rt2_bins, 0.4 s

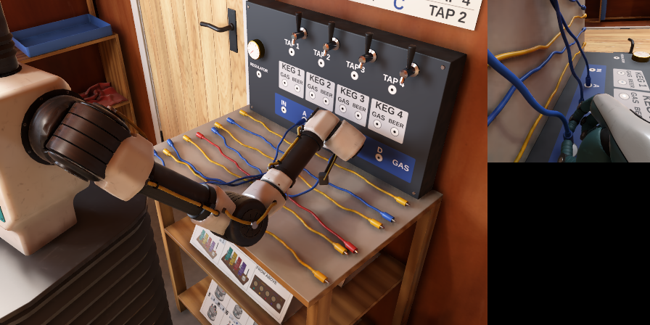R 685 -328 61, 74 -19 -64, 25 97 0, 3, tips 18 33 107, 19 57 109, 7 45 62, -10 43 56, -22 42 50. Base. Camera -286 -721 754, 65 49 -58, 58 -81 -4

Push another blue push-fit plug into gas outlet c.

0 135 126 129 127 126 128 255 130 136 121 130 121 121 128 128 128 128 128 128 128 128 128 128 128 128
